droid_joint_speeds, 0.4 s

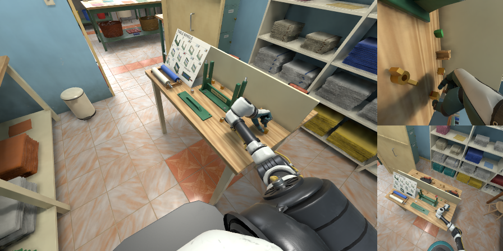R joints 14 39 74 -17 -98 38, 317 -644 30, -64 -27 -72, 38 -92 0, 17, tips 15 24 124, 16 69 125, 7 44 74, -10 40 66, -22 39 60. Torso joints 354. Base. Head -29 47. Camera 76 -44 613, 57 -32 -75, -48 -88 1

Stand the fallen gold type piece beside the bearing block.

[-0.09, 0.03, 0.01, 0.05, 0.05, 0.07, 0.82, 0.000, 0.000, 0.000, 0.000, 0.000, 0.000, 0.000, 0.000, 0.000, 0.000, 0.000, 0.000, 0.000, 0.000, 0.000, 0.000, 0.000, 0.000, 0.000, 0.00, 0.00]
